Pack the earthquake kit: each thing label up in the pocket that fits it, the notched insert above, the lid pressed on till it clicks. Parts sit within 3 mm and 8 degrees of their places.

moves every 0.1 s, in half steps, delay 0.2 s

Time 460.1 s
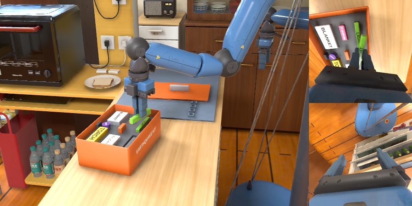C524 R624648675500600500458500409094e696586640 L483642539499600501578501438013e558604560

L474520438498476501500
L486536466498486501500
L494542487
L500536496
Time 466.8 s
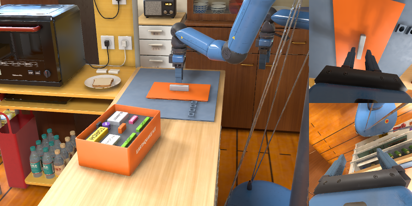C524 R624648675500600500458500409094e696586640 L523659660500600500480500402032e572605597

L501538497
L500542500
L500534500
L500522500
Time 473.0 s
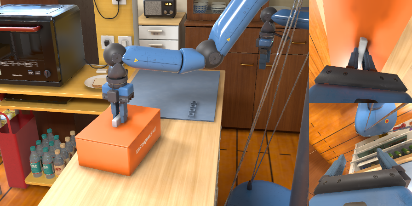C524 R625648675500600500458500409094e696586640 L466646538500600500593500464018e542595557

L503536501
L504538502
L504540502502500499500
L504546502
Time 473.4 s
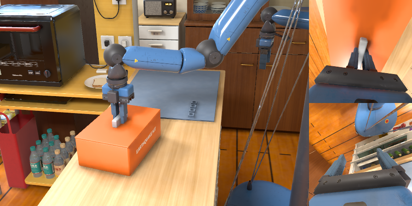C524 R625648675500600500458500409094e696586640 L466647538500600500593500464018e542595557

L493504497
hold
L494504499500500500500
hold
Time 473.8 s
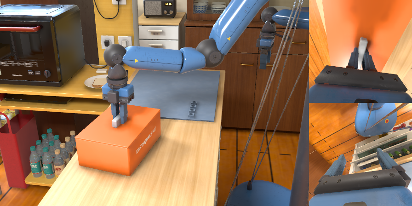C524 R625648675500600500458500409094e696586640 L466647538500600500593500464018e542595557

hold
hold
L494498499
L494494499
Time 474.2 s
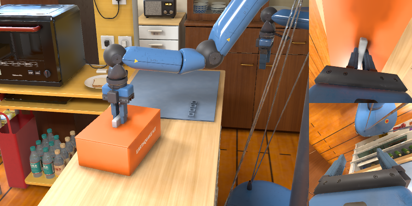C524 R625648675500600500458500409094e696586640 L466647538500600500593500464018e542595557

L494492499
hold
hold
L493496497500500500511
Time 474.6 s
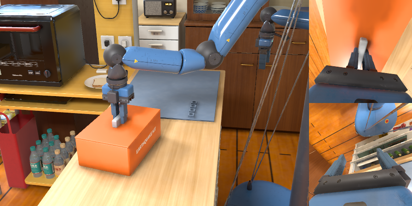C524 R624648675500600500458500409094e696586640 L466647538500600500593500464018e543596557

L493498497
hold
hold
hold
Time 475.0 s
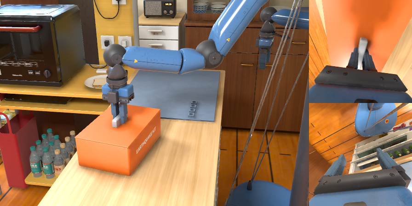C524 R624648675500600500458500409094e696586640 L466647538500600500593500464018e543595557

hold
hold
hold
hold
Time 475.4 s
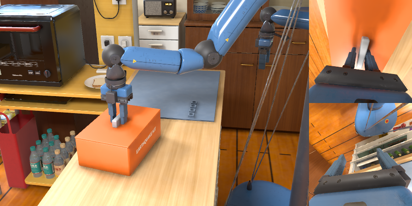C524 R624648675500600500458501409094e696586640 L465647538500600500593500464029e542595557

hold
L500478500499500503511
L501454502498500508500
L509432503498500511500
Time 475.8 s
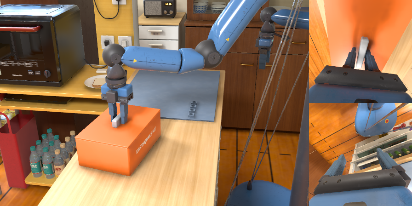C524 R624648675500600500458500409094e696586640 L465646538500600500593500464029e542595557

L523420506496500512500
L552434514495500515500
L577464520497500514500
L570486517498500511500
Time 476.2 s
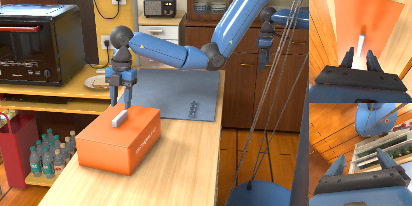C524 R624648675500600500458501409094e696586640 L468631539490600497593508464040e546598558

L550496511497500507500
L526500507
L507502503500500500500
hold
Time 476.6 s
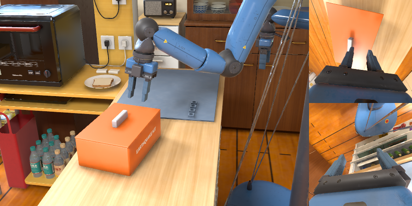C524 R624648675500600500458500409094e696586640 L482627542483598495592514463040e560605562

hold
hold
hold
hold
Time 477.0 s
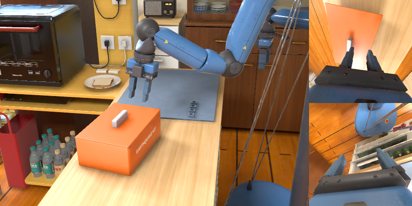C524 R624648675500600500458500409094e696586640 L482628542483598495592514463040e562606562

hold
hold
hold
hold
hold
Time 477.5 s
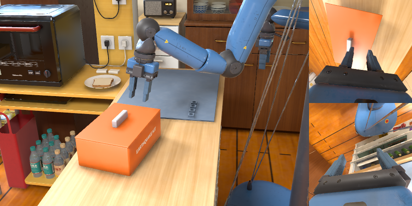C524 R624648675500600500458500409094e696586640 L482628542483598495592514463040e561606562

hold
hold
hold
hold
